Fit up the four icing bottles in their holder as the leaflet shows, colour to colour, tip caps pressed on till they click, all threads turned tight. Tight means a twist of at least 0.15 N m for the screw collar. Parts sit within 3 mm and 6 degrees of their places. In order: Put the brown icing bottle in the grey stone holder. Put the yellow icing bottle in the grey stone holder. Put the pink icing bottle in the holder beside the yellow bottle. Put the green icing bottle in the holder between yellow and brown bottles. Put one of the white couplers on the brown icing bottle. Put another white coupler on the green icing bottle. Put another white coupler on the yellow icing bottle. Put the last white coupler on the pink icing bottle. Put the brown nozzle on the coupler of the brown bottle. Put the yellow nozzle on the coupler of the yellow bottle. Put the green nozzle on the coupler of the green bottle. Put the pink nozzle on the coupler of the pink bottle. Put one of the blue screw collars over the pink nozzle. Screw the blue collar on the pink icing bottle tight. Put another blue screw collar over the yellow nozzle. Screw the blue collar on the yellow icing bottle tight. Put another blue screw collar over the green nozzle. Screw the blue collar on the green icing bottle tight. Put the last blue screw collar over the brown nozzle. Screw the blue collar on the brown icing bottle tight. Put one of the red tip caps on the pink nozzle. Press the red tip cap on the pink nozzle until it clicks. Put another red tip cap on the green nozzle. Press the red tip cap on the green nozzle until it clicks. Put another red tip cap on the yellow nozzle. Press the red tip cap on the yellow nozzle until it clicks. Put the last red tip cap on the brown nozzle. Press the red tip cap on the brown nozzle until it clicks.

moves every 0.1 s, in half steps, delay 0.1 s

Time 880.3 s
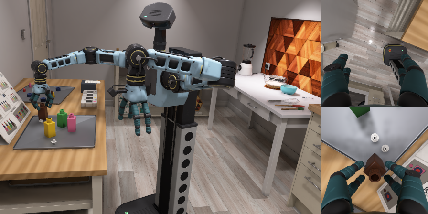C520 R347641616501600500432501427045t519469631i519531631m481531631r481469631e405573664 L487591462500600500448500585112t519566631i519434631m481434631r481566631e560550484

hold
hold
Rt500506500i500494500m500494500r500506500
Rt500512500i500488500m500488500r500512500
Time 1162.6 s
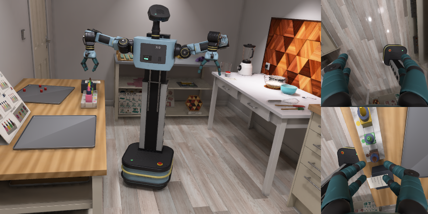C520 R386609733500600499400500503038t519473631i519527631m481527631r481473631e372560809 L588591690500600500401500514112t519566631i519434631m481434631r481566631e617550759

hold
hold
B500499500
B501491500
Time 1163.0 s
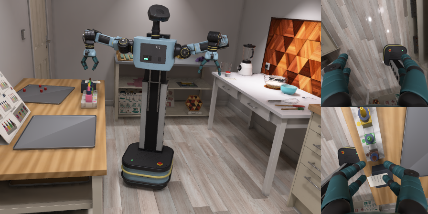C520 R385607733500600500400500503038t519473631i519527631m481527631r481473631e372560808 L588591690500600500401500514112t519566631i519434631m481434631r481566631e617550759

B503476499
B504461499
B505452498
B505452498
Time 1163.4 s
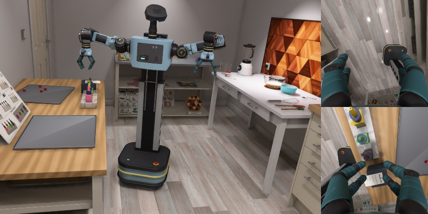C520 R376607734499600500400499503038t519473631i519527631m481527631r481473631e363560809 L578591690499600500401499515112t519566631i519434631m481434631r481566631e608550759

B505460498
B503475499
hold
hold
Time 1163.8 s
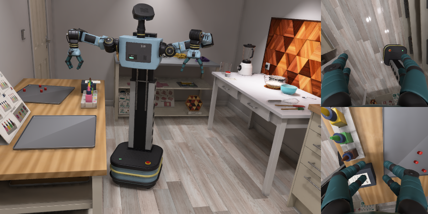C520 R358608735501600500400501504038t519473631i519527631m481527631r481473631e347560810 L560590690501600500401501515112t519566631i519434631m481434631r481566631e592550759

hold
hold
hold
hold
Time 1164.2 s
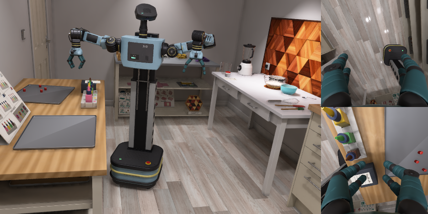C520 R361607735500600500400500504038t519473631i519527631m481527631r481473631e347560810 L563591690500600500401500515112t519566631i519434631m481434631r481566631e592550759

hold
hold
hold
hold
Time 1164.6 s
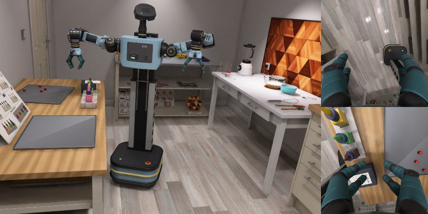C520 R360607735500600500400500504038t519473631i519527631m481527631r481473631e347560810 L562591690500600500401500515112t519566631i519434631m481434631r481566631e592550759

hold
hold
R475514511
R452528520
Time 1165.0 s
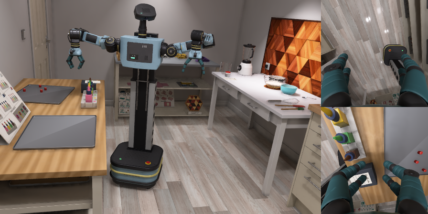C520 R360607735500600500400500504038t519473631i519527631m481527631r481473631e347560810 L562591690500600500401500515112t519566631i519434631m481434631r481566631e592550759

R419548531
R397560538
R380572545
R369576548
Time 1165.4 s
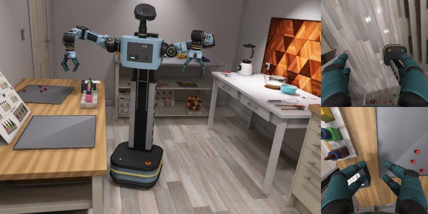C520 R347615739501600500400501504038t519473631i519527631m481527631r481473631e349556815 L562591690500600500401500515112t519566631i519434631m481434631r481566631e592550759

R364580551
R364580551
R366580551
R370578551
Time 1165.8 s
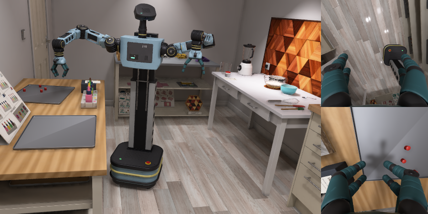C520 R325628747501600500400501504038t519473631i519527631m481527631r481473631e350555817 L562591690500600500401500515112t519566631i519434631m481434631r481566631e592550759

R380572547
R392564541
R409558534
R426552527
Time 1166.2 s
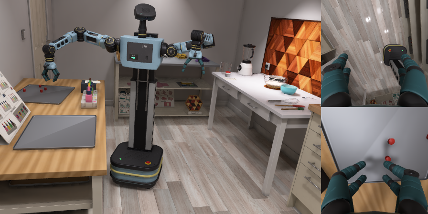C520 R306640754501600500400501504038t519473631i519527631m481527631r481473631e348559814 L562591690500600500401500515112t519566631i519434631m481434631r481566631e592550759

R447544521
R466536514
R482524509
R492514504
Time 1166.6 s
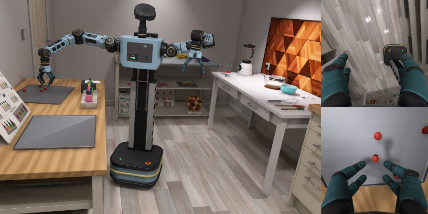C520 R297648758501600500400501504038t519473631i519527631m481527631r481473631e346564809 L562591690500600500401500515112t519566631i519434631m481434631r481566631e592550759

hold
hold
R502500501
hold
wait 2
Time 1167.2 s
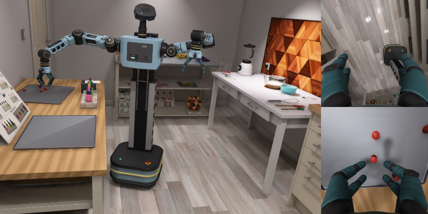C520 R296649758500600500400500504038t519473631i519527631m481527631r481473631e346565809 L562591690500600500401500515112t519566631i519434631m481434631r481566631e592550759

hold
R504498501
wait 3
R502516501
R502532501
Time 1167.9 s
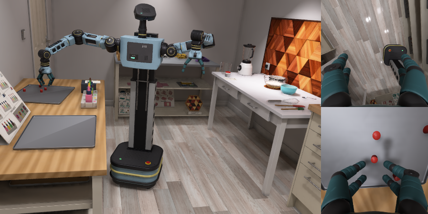C520 R297649758500600500400500504038t519473631i519527631m481527631r481473631e346565809 L562591690500600500401500515112t519566631i519434631m481434631r481566631e592550759

R502542501
R502538501
R503524503
hold
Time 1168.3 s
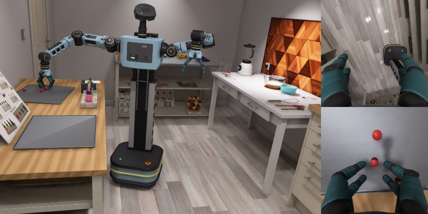C520 R297655758500600500400500504038t519473631i519527631m481527631r481473631e345567807 L562591690500600500401500515112t519566631i519434631m481434631r481566631e592550759

hold
R502500501
hold
hold
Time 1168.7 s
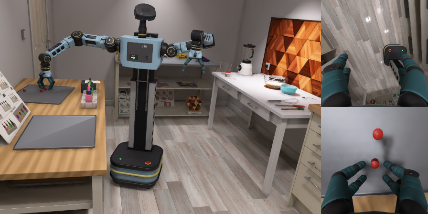C520 R297656758500600500400500504038t519473631i519527631m481527631r481473631e345567807 L562591690500600500401500515112t519566631i519434631m481434631r481566631e592550759

Rt500511500i500489500m500489500r500512500
hold
R501498503t500511500i500489500m500488500r500512500
Rt500501500i500498500m500497500r500503500
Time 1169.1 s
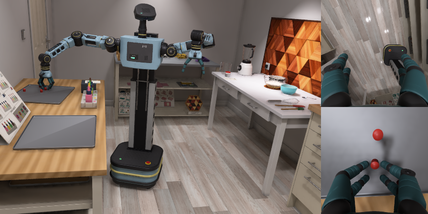C520 R297657758500600500400500504020t519483631i519519631m481519631r481482631e345567806 L562591690500600500401500515112t519566631i519434631m481434631r481566631e592550759

Rt500504499i500493498m500493498r500507498
Rt500507497i500489496m500489496r500511496
R508486496t500509497i500487495m500487495r500513495
R519466487i500489496r500509496
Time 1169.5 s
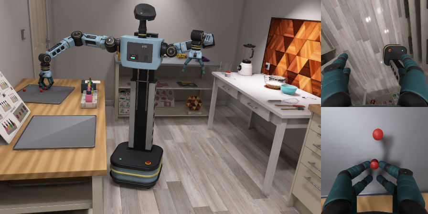C520 R297656758500600500400500504014t519485630i519515630m481510629r481491629e345567807 L562591690500600500401500515112t519566631i519434631m481434631r481566631e592550759

R543448470t500508498i500489496m500495498r500505498
R573442450
R597444433i500488496
R616446420
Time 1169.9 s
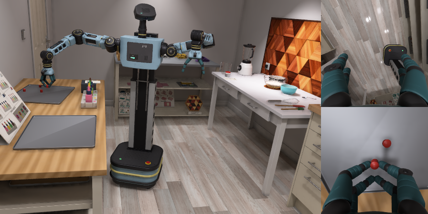C520 R304649752500600500400500504013t519486631i519515630m481507628r481494628e346564809 L562591690500600500401500515112t519566631i519434631m481434631r481566631e592550759

R624448414
R627448411
R628448409
R628448409
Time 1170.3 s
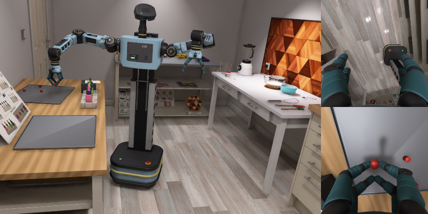C520 R324640738499600500400499504013t519486631i519515630m481507628r481494628e346563809 L562591690500600500401500515112t519566631i519434631m481434631r481566631e592550759

R628448409
R627448411
R627448411
R627448411e500564397
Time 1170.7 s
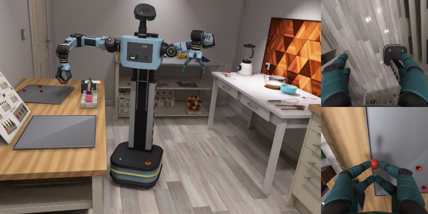C520 R345632722499600500400499504013t519486631i519515630m481507628r481494628e344570801 L562591690500600500401500515112t519566631i519434631m481434631r481566631e592550759

R627448411e511562382
R628448409e523554371
R627450411
R625454412
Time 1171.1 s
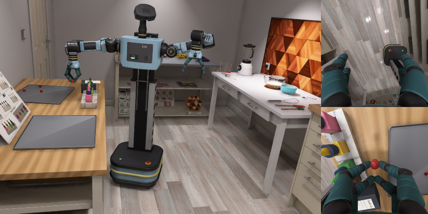C520 R366623707500600500400500504013t519486631i519515630m481507628r481494628e345580783 L562591690500600500401500515112t519566631i519434631m481434631r481566631e592550759

R619462418e550514377
R611470424e550490392
R597480435e548482408
R581490444e545484426
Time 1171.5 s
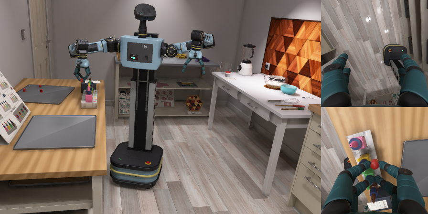C520 R385618693500600501400500504013t519486631i519515630m481507628r481494628e353584762 L562591690500600500401500515112t519566631i519434631m481434631r481566631e592550759

R564500458
R546508469
R530512480
R514512490
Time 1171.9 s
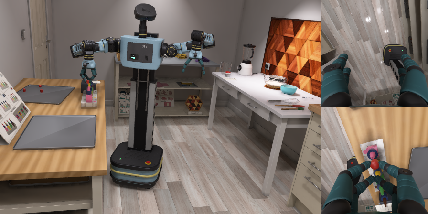C520 R395617686500600501400500504013t519486631i519515630m481507628r481494628e359582751 L562591690500600500401500515112t519566631i519434631m481434631r481566631e592550760

hold
hold
hold
hold
hold
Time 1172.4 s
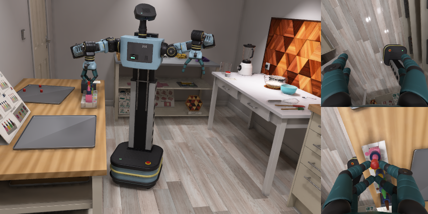C520 R397619685500600500400500504013t519486631i519515630m481507628r481494628e361583750 L562591690500600500401500515112t519566631i519434631m481434631r481566631e592550760

hold
R497500503
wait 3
R497504503
R496508505
R496514505
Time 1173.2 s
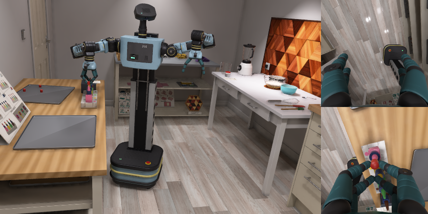C520 R396619685500600500400500504013t519486631i519515630m481507628r481494628e360583750 L562591690500600500401500515112t519566631i519434631m481434631r481566631e592550760

R496516505
R499518504
R499518502
R499516502
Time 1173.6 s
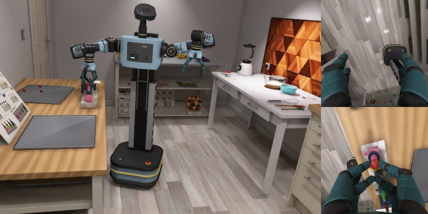C520 R396622685500600500400500504013t519486631i519515630m481507628r481494628e360584751 L562591690500600500401500515112t519566631i519434631m481434631r481566631e592550760

R499512502
hold
hold
hold
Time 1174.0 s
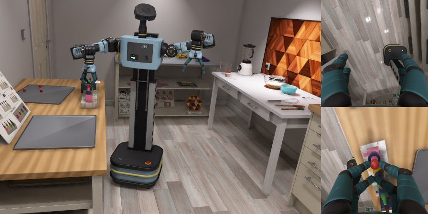C520 R396624685500600500400500504013t519486631i519515630m481507628r481494628e360585751 L562591690500600500401500515112t519566631i519434631m481434631r481566631e592550760

hold
R499498502t500504499i500494498m500498499r500502499
Rt500501500i500501500m500499500r500499500
R499496502t500498500i500502500m500502500r500498500
Rt500496500i500504500m500504500r500496500
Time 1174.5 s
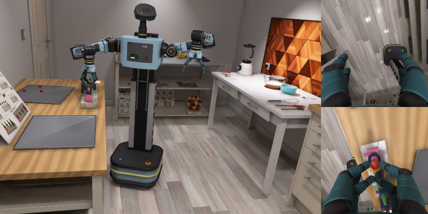C520 R396624685500600500400500504014t519486631i519516631m481507628r481493628e360585751 L562591690500600500401500515112t519566631i519434631m481434631r481566631e592550760

R499488504t500496500i500503500m500505500r500496500
R499482504t500497500
R499472504t500498500i500501500m500506502r500494502
R499470504m500507502r500493502
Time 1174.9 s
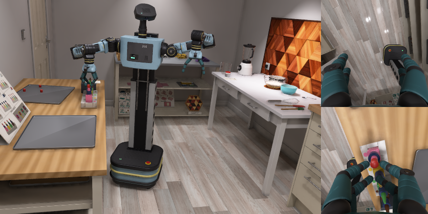C520 R396623685500600500400500504021t519482631i519519631m481511628r481489628e360584751 L562591690500600500401500515112t519566631i519434631m481434631r481566631e592550760

R499476502t500499500m500507502r500493502
Rm500505502r500495502
Rr500496501
Rm500502501
